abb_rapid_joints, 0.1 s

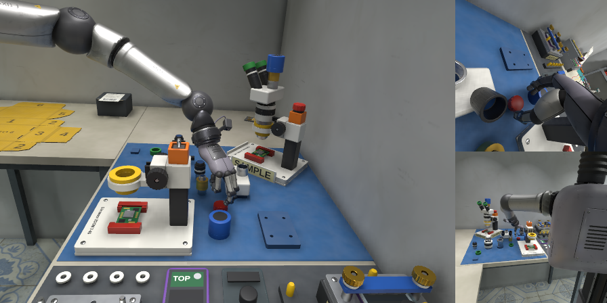R joints 86 25 -58 63 37 -41 73, 300 -640 50, 0 0 -100, -67 -74 0, 47, tips 13 9 104, 20 69 105, 6 69 105, -8 34 56. Torso joints 823. Base. Camera -253 -767 413, 89 19 -42, 24 -97 7
MoveAbsJ [86.3,25.3,-57.6,63.2,37.0,-40.7,72.7], vmax, fine, tool0;
g_MoveTo 47.4;
Set_thumb [13.0,9.1,104.5];
Set_index [19.6,69.1,105.1];
Set_middle [5.5,69.1,105.3];
Set_ring [-8.2,33.6,55.6];
Set_torso [823.0];
Set_base [0.0,0.0,0.0];

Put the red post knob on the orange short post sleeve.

MoveAbsJ [85.1,25.6,-57.1,62.2,37.2,-40.8,73.4], vmax, fine, tool0;
g_MoveTo 47.6;
Set_thumb [12.9,8.8,104.5];
Set_middle [5.5,69.7,105.3];
Set_ring [-8.2,33.6,55.7];
Set_base [0.0,-0.1,0.0];
